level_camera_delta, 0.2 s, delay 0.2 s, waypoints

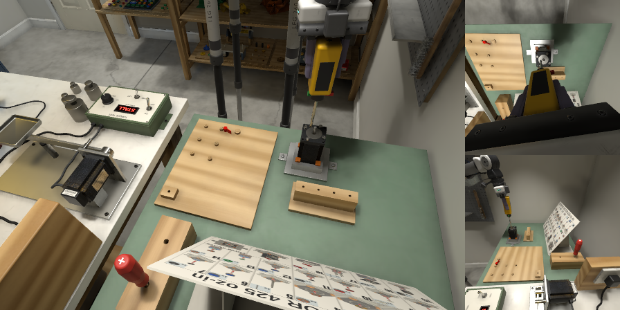R 153 327 461, -1 99 -17, 100 -1 -7, 42. Base. Camera 612, -5 78 62, 100 7 0

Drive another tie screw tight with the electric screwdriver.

R526502512500501500490 B500500500
